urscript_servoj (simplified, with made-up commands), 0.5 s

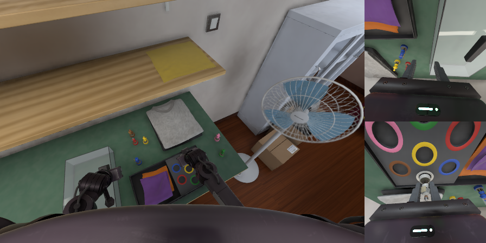R joints -8 4 -30 89 1 -52 -2, 435 -7 58, 40 24 -88, -51 86 0, 22. L joints -44 12 7 125 -3 -55 28, 324 318 136, 44 16 -88, -34 94 0, 47. Torso joints 901. Base. Head 0 54. Camera 125 1 822, 58 0 -81, 0 -100 0
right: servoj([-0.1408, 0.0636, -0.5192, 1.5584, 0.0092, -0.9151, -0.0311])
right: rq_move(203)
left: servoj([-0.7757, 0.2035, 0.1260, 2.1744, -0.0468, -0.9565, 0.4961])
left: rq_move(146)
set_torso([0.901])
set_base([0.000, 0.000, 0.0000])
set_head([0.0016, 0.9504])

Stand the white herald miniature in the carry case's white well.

right: servoj([-0.1347, 0.0604, -0.5167, 1.5291, 0.0063, -0.8916, -0.0305])
right: rq_move(159)
set_base([0.000, 0.000, 0.0001])
set_head([0.0043, 0.9506])
